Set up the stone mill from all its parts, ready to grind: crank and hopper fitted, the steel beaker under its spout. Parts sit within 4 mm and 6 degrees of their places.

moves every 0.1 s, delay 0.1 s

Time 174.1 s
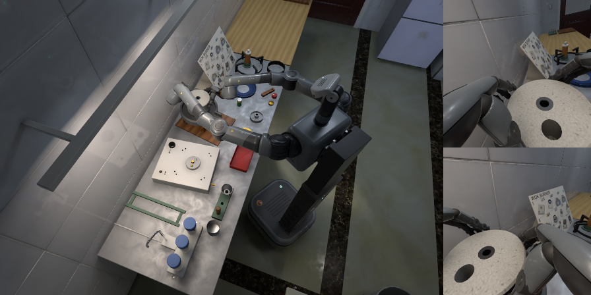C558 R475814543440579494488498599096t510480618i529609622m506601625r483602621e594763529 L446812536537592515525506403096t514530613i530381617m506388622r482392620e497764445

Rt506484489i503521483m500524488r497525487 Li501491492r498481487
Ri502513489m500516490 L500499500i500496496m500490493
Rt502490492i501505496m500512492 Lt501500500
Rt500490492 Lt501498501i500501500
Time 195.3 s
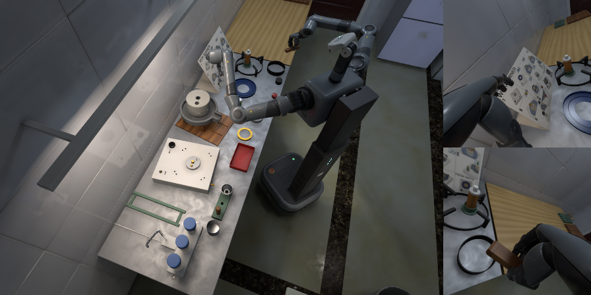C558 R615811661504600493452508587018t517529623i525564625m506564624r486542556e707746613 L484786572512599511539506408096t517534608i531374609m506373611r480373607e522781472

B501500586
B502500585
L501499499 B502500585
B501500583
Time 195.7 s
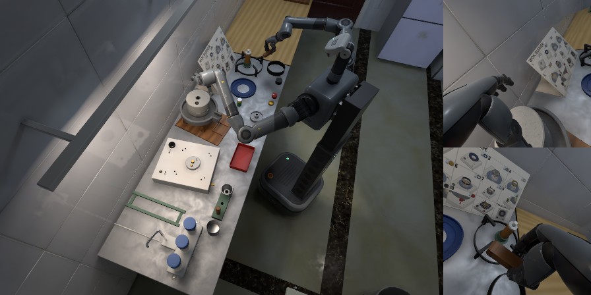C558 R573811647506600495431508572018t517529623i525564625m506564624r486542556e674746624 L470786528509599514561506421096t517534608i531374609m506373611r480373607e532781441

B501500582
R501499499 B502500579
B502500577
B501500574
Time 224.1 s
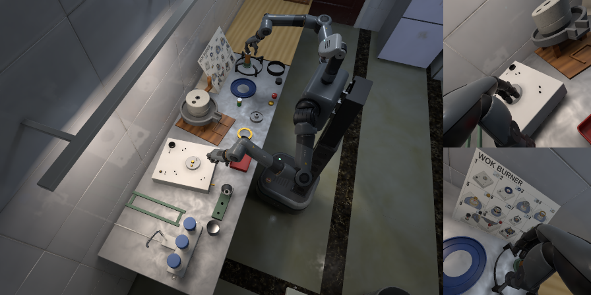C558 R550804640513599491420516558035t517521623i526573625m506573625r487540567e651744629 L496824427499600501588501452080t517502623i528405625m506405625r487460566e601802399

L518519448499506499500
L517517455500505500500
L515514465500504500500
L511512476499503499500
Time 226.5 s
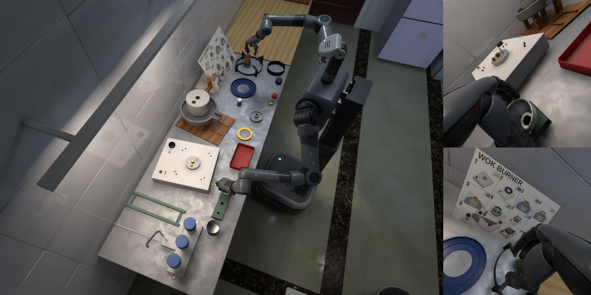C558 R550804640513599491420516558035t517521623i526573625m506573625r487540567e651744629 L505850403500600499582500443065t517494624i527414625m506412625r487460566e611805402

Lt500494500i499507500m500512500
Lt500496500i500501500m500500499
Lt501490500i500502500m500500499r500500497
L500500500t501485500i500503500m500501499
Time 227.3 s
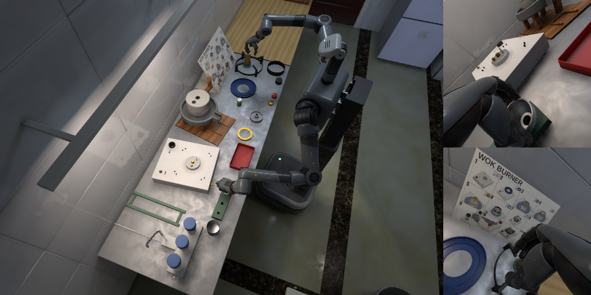C558 R550804640513599491420516558035t517521623i526573625m506573625r487540567e651744629 L505850403500600499582500443061t517492624i527415625m506414625r487460562e611805402

Lm500506499r500500497
L500498500
L500489500
L500478501r500499498
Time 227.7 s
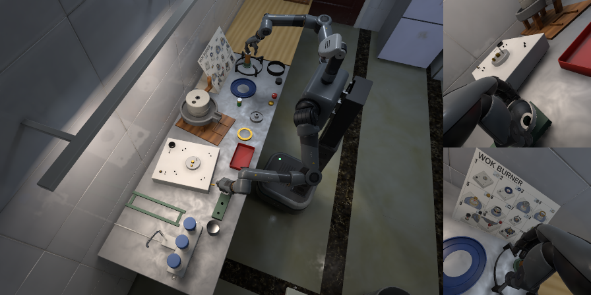C558 R550804640513599491420516558035t517521623i526573625m506573625r487540567e651744629 L505848403500600499582500443061t517493624i527415625m506415625r487460559e611804402

L498470506
L494466514500499500500
L488467529500497500500r500499499
L483470542500495500500
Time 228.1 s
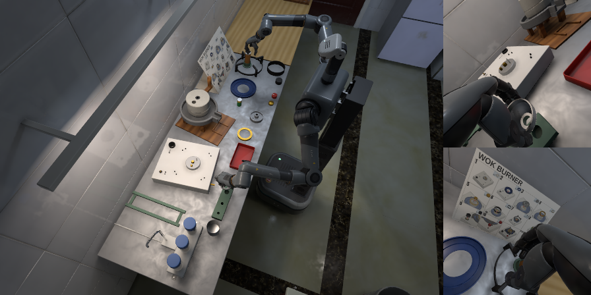C558 R550804640513599491420516558035t517521623i526573625m506573625r487540567e651744629 L503834410500600499583500445061t517493624i527415625m506415625r487458557e609802399

L480473549500494500500
L479474553501495500500
L479475554501495500500
L479475553500494500500
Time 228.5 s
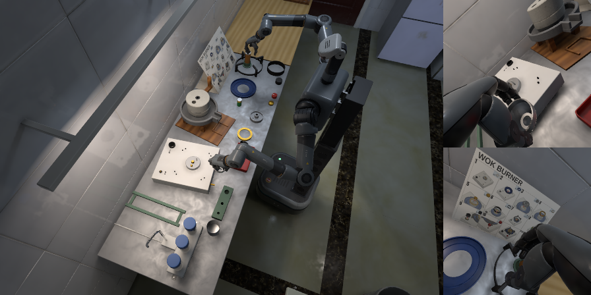C558 R550804640513599491420516558035t517521623i526573625m506573625r487540567e651744629 L493823432500600500588500452061t517493624i527415625m506415625r487458557e596801399

L479475553500494500500
L480475554500494500500
L480475554500494500500
L479475554501494500500
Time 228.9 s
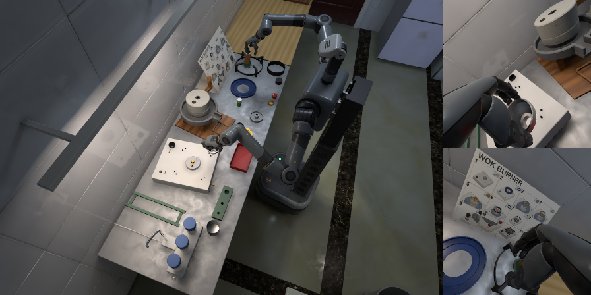C558 R550804640513599491420516558035t517521623i526573625m506573625r487540567e651744629 L484812456501600499592499460061t517493624i527415625m506415625r487458557e576798401

L479475554501494501500
L480475554501494501500
L480475554500494500500
L480475554500494500500
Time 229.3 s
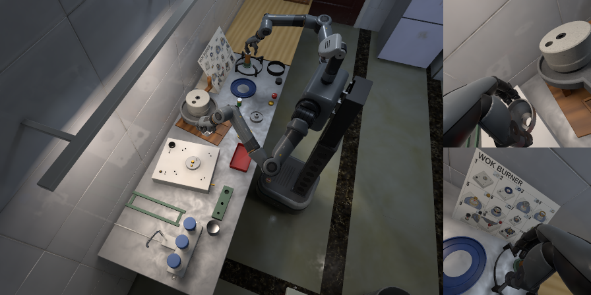C558 R550804640513599491420516558035t517521623i526573625m506573625r487540567e651744629 L475801479501600499595499470061t517493624i527415625m506415625r487458557e553790411

L479476555501494500500
L479477555501494500500
L480477555501494501500
L481479555500494501500
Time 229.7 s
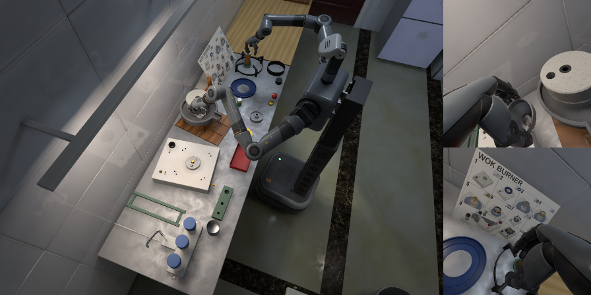C558 R549804640513599491420516558035t517521623i526573625m506573625r487540567e651744629 L465791502501600499598499480061t517493624i527415625m506415625r487458557e535783431

L481484555500494500500
L482490552501494500500
L485501543501495501500
L489512532500496501500
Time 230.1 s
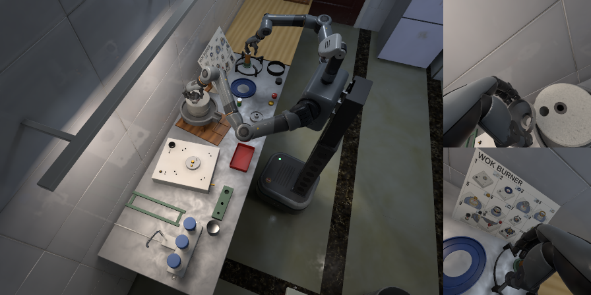C558 R550804640513599491420516558035t517521623i526573625m506573625r487540567e651744629 L456786523501600499599499489061t517493624i527415625m506415625r487458557e526777453

L494518518
L498518507
L500512502501500500500
L500505500
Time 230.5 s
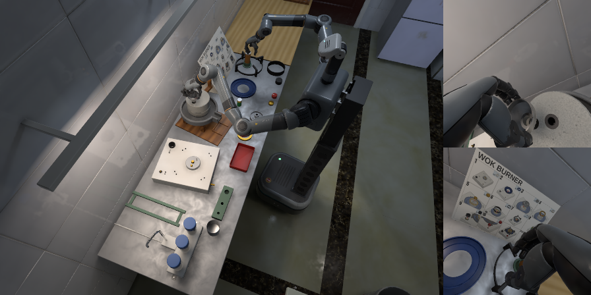C558 R550804640513599491420516558035t517521623i526573625m506573625r487540567e651744629 L454792528501600499600499492061t517493624i527415625m506415625r487458557e526779458

L501501500
hold
hold
L500502500501500500500
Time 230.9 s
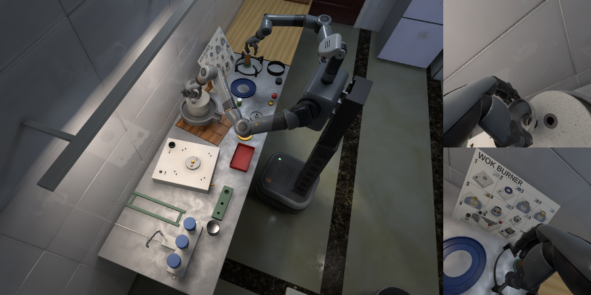C558 R550804640513599491420516558035t517521623i526573625m506573625r487540567e651744629 L454793528501600500600499492061t517493624i527415625m506415625r487458557e527780457

L500504500
L500505500501500501500
L500505500502500501500
L500505500
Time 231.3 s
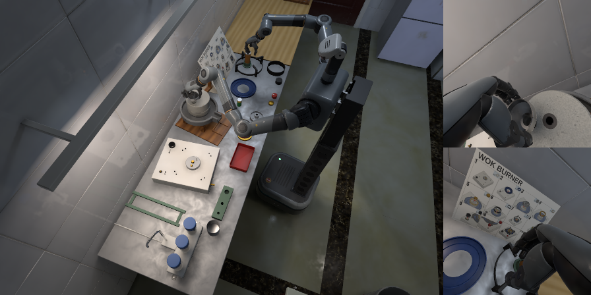C558 R550804640513599491420516558035t517521623i526573625m506573625r487540567e651744629 L454795528500600502600500492061t517493624i527415625m506415625r487458557e527781456

L500505500
L501505500
L501505500
L500505500
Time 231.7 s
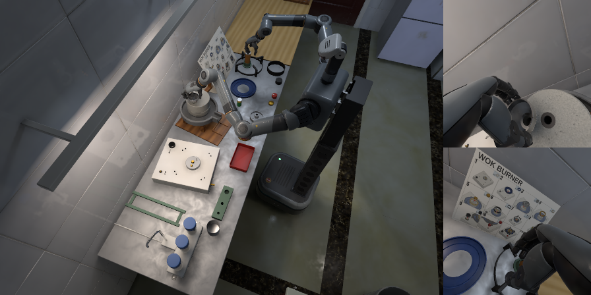C558 R550804640513599491420516558035t517521623i526573625m506573625r487540567e651744629 L454797529500600502600500492061t517493624i527415625m506415625r487458557e528782456

L500505500
L500505500
L500504500
hold
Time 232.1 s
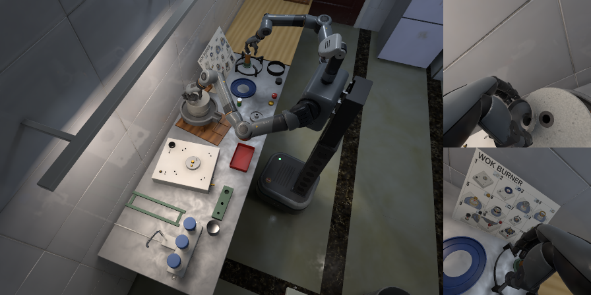C558 R550804640513599491420516558035t517521623i526573625m506573625r487540567e651744629 L454799529500600502600500492061t517493624i527415625m506415625r487458557e528783456

L500502499
hold
L500500500
hold
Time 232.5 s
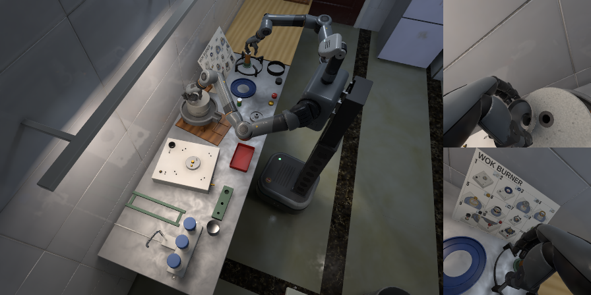C558 R550804640513599491420516558035t517521623i526573625m506573625r487540567e651744629 L454799529500600502600500492061t517493624i527415625m506415625r487458557e528783456

L500500499
hold
hold
L500500500
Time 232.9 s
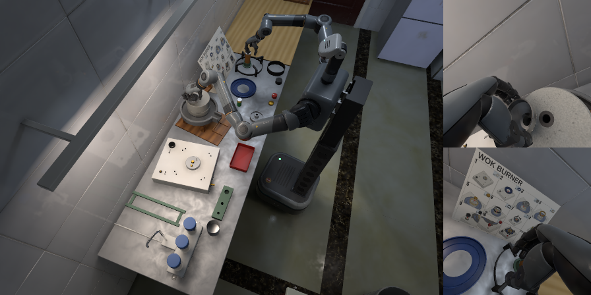C558 R550804640513599491420516558035t517521623i526573625m506573625r487540567e651744629 L454799529500600502600500492061t517493624i527415625m506415625r487458557e528783456

Lt501490500i500505500m500504500
Lt500497500i500502500m500501500
L500499499t500501500i500499500m500499500
Lt500501500i500499500m500499500
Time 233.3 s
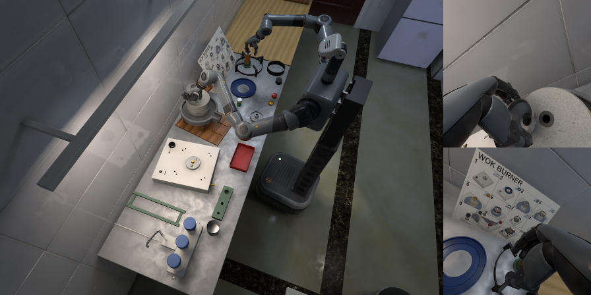C558 R550804640513599491420516558035t517521623i526573625m506573625r487540567e651744629 L454799528500600502600500492063t517494624i527415625m506414625r487458557e528783456

L500498500t500502500i500498500m500498500
Lt500502500i500497500m500497500
Lt500506500i501494500m500494500r500501501
Li501494500m500494500r500501505
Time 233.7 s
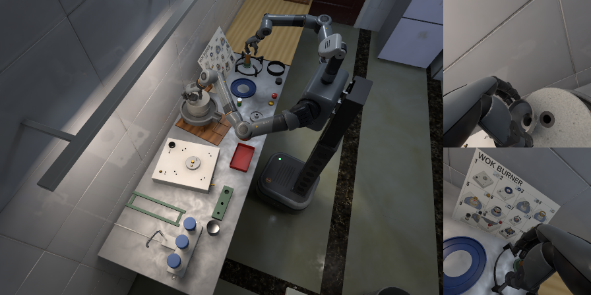C558 R550804640513599491420516558035t517521623i526573625m506573625r487540567e651744629 L454798528500600502600500492069t517497624i527411625m506411625r487458557e528783456

Lt500503500
L500498500t500502500i500497500m500497500r500501506
L500488500t500504500i500495500m500495500r500501505
L501478498r500501504
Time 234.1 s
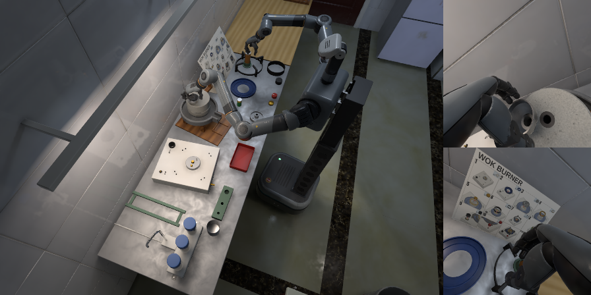C558 R549804640513599491420516558035t517521623i526573625m506573625r487540567e651744629 L454796528500600502600500492080t517501624i528405625m506405625r487460564e527782456

L502474490500498500500r500500503
L503476478501495499500
L504488461503490499500
L506501446504486500500
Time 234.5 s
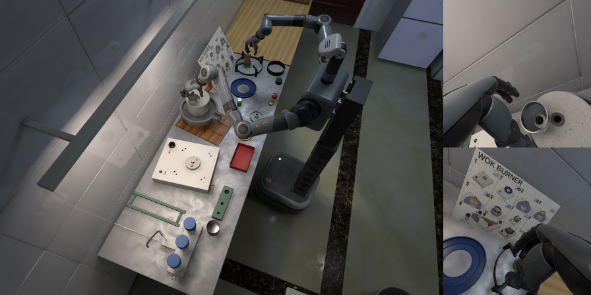C558 R550804640513599491420516558035t517521623i526573625m506573625r487540567e651744629 L456787519500600504600500500085t517504624i528402625m506402625r487460567e528781451

L507510438504485500500
L508514436504484500500e521514452
L509517436504483501500e526513451
L510519436504483501500
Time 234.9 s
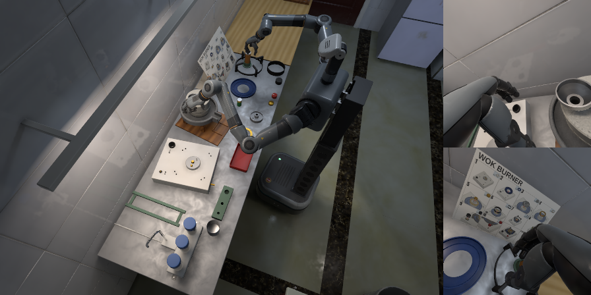C558 R549804640513599491420516558035t517521623i526573625m506573625r487540567e651744629 L460793492497599511597501524085t517504624i528402625m506402625r487460567e537787430

L510520436504483501500
L510521436504482501500
L510521436504482501500
L510521436504482502500
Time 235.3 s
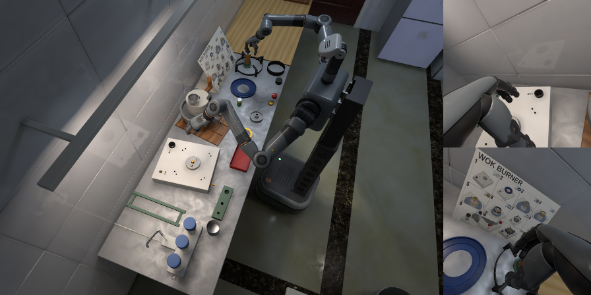C558 R550804640513599491420516558035t517521623i526573625m506573625r487540567e651744629 L464801465491598517588500548085t517504624i528402625m506402625r487460567e553794414

L510521437504482502500
L511521437503482502500
L511521436503482503500
L512521436503481504500
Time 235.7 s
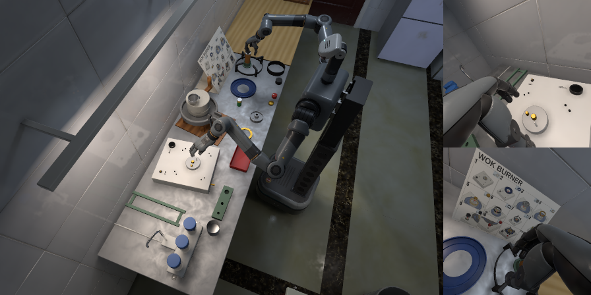C558 R550804640513599491420516558035t517521623i526573625m506573625r487540567e651744629 L469810438482596519572500569085t517504624i528402625m506402625r487460567e570800406

L512521437503481504500e535510491
L512521437502481504500e532508493
L513520438502481504500e529509497
L513519438502480504500e526509499
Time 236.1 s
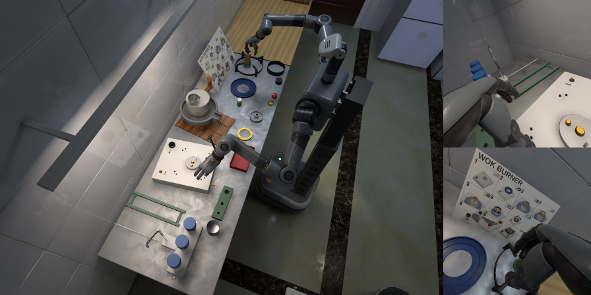C558 R550804640513599491420516558035t517521623i526573625m506573625r487540567e651744629 L474818410470594517550500587085t517504624i528402625m506402625r487460567e585805404

L513519438502480505500e522507501
L513518438501480505500e518507502
L514518438501480505500e514506503
L514517439501480505500e510506503
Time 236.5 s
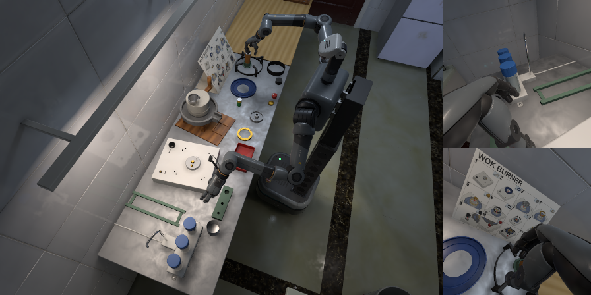C558 R550804640513599491420516558035t517521623i526573625m506573625r487540567e651744629 L480826383459591509522500598085t517504624i528402625m506402625r487460567e593808404

L513516441500480506500e506505503
L513516444499480506500e502504504
L511514451499482505500e498503504
L509513461499485504500e496503503
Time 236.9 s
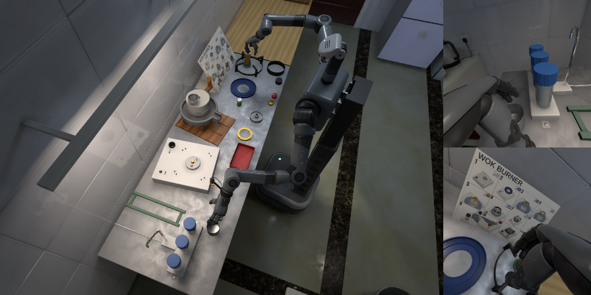C558 R550804640513599491420516558035t517521623i526573625m506573625r487540567e651744629 L485832358451587497493500600085t517504624i528402625m506402625r487460567e594809406

L506512473499489503500
L504511484499493502500
L502506492
hold
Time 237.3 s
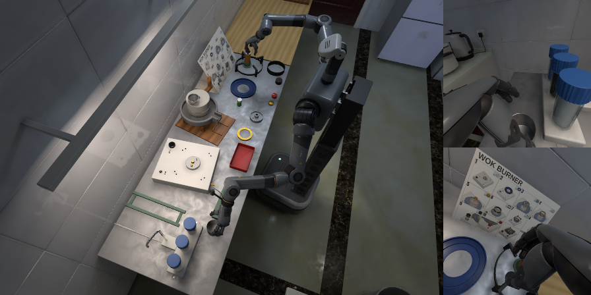C558 R550804640513599491420516558035t517521623i526573625m506573625r487540567e651744629 L487837349449586490482500598085t517504624i528402625m506402625r487460567e593810407

hold
L500500501
hold
hold
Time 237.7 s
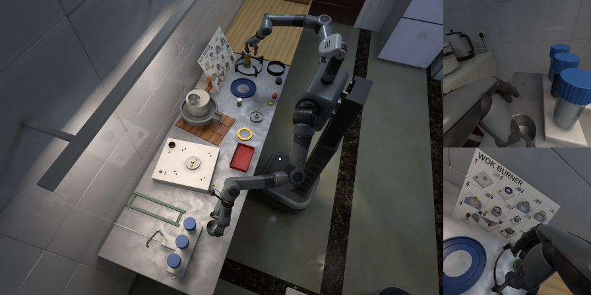C558 R550804640513599491420516558035t517521623i526573625m506573625r487540567e651744629 L487837349449586490482501598085t517504624i528402625m506402625r487460567e593810407

L500506500
L500513500500500501500
L500520501
L501524501
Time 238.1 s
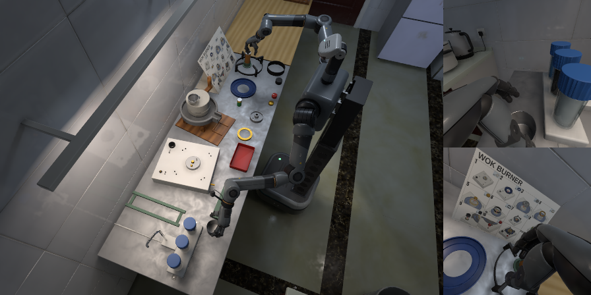C558 R550804640513599491420516558035t517521623i526573625m506573625r487540567e651744629 L487842349448585490482501598085t517504624i528402625m506402625r487460567e593812408

L501525501
L500522501e501502503
L500516500500501501500
L501511500
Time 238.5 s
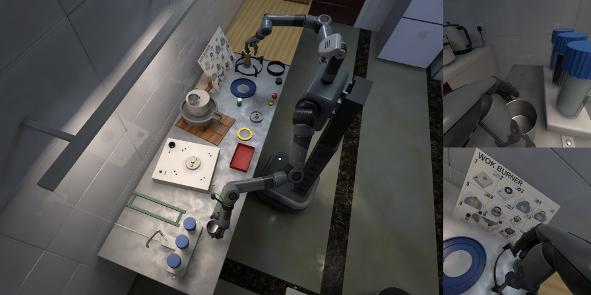C558 R550804640513599491420516558035t517521623i526573625m506573625r487540567e651744629 L487851349448585490482501598085t517504624i528402625m506402625r487460567e593813410

L501506500500500500500
hold
hold
hold
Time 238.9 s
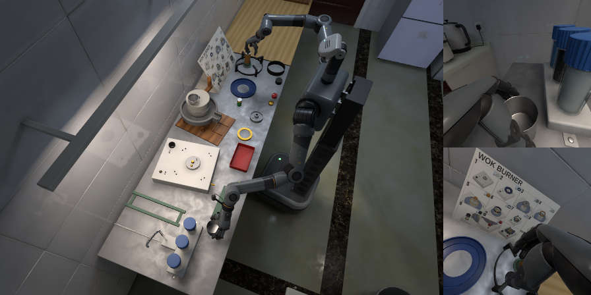C558 R550804640513599491420516558035t517521623i526573625m506573625r487540567e651744629 L487853349448585490482501598085t517504624i528402625m506402625r487460567e593814410

Lt500495500i500505500m500505500
Lt500489500i499511500m500511500
Lt500489500i499511500m500512500
Lt500490500i499511500m500512500
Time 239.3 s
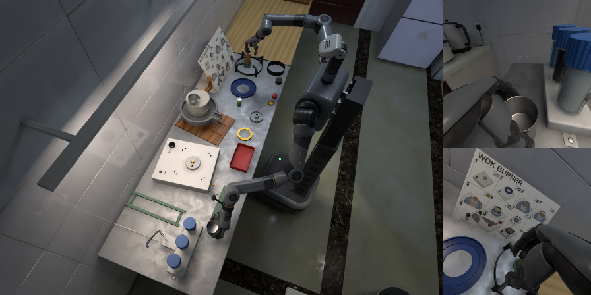C558 R550804640513599491420516558035t517521623i526573625m506573625r487540567e651744629 L487853349448585490482501598067t517495624i527412625m506411625r487460567e593814410

Lt500503500i499511500m500508500
Lt500498500i500499500m500500499
Lt501491500i500499500m500500499r500500498
Lt501484500i500499500m500501499r500500497
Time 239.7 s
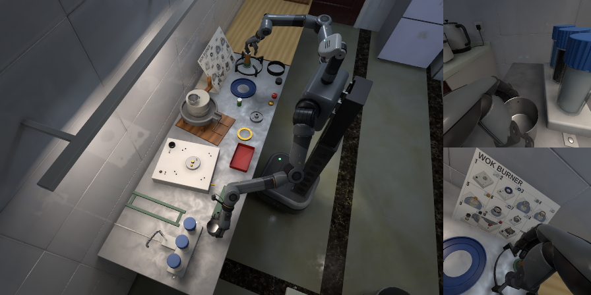C558 R550804640513599491420516558035t517521623i526573625m506573625r487540567e651744629 L487853349448585490482501598065t517496624i527414625m506414624r487460566e593814410

Li500503500m500504500
Li500506500m500507500r500500497
Li500507500r500500497
hold
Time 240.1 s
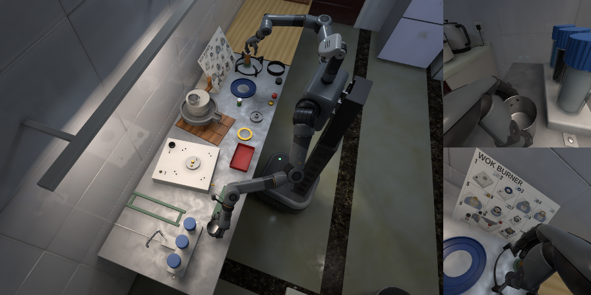C558 R550804640513599491420516558035t517521623i526573625m506573625r487540567e651744629 L487853349448585490482501598063t517493624i527413625m506413625r487460562e593814410

Lm500507499r500500497
L500493500
L500482501
L499470507500501500500r500499497
